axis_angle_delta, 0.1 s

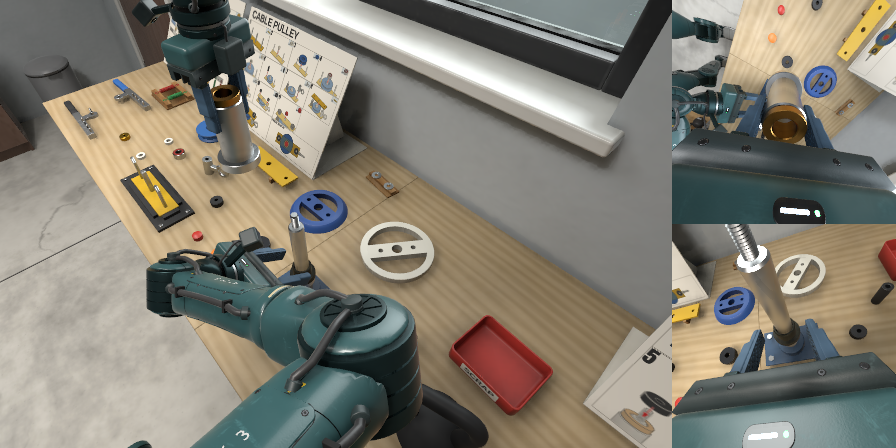R 485 8 118, 80 -14 -58, -18 -98 -2, 58. L 534 143 337, -1 0 -100, 100 9 -1, 50. Base. Camera 242 -299 654, 51 42 -75, 61 -79 -3

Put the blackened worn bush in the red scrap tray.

right position: 1.2 -0.4 -1.0; rotation: 0.60 0.15 0.79 0.1
left position: -0.1 0.0 0.5; rotation: -0.35 -0.94 0.01 0.1; gripper: 3.9
